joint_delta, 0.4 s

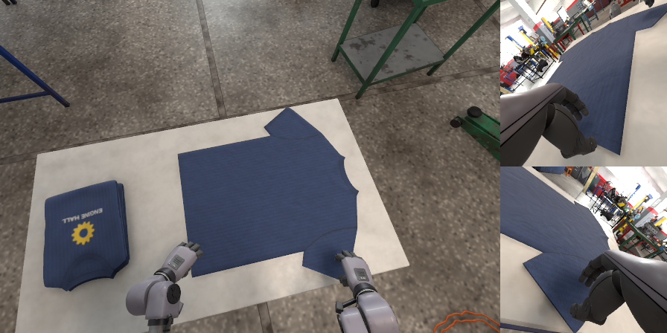R joints -50 7 111 -7 -24 17, 163 -311 45, 0 -1 -100, 100 -8 0, 40, tips 15 19 124, 23 74 126, 5 74 126, -13 75 122, -34 76 109. L joints -40 -3 118 25 -49 -48, 207 198 48, 0 0 -100, -83 56 0, 40, tips 15 -19 125, 23 -74 126, 5 -74 126, -13 -75 122, -34 -76 109. Torso joints 627. Base. Camera 216 -2 915, 36 -2 -93, -4 -100 0

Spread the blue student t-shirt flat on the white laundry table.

R506496482498512499501t500500500i500500500m500500500r500500500l500500500 L493496482513517472501t500500500i500500500m500500500r500500500l500500500
